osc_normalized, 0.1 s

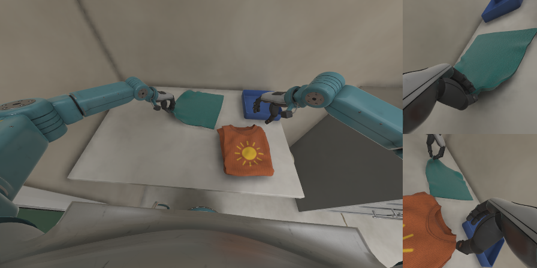R 512 -213 986, 0 0 -100, 87 49 0, 52, tips 15 13 124, 21 80 125, 4 80 125. L 602 211 887, 0 0 -100, -87 49 0, 0, tips 17 -42 122, 21 -57 124, 5 -57 124. Base. Head 5 56. Camera 122 6 1402, 56 4 -83, 8 -100 0

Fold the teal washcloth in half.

[0.001, 0.095, -0.003, 0.000, 0.000, 0.000, -0.09, 0.000, 0.000, 0.000, 0.000, 0.000, 0.000, 0.000, 0.000, 0.000, -0.013, 0.034, -0.001, 0.000, 0.000, 0.000, 1.00, 0.000, 0.000, 0.000, 0.000, 0.000, 0.000, 0.000, 0.000, 0.000, 0.000, 0.000, 0.000, 0.000, 0.000]
